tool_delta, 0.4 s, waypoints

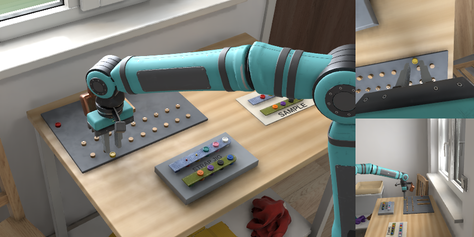R -137 876 928, 0 100 0, -80 0 -59, 25. Base. Camera 923, 3 64 77, 100 -4 0

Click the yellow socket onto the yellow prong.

R499500524 B500500500
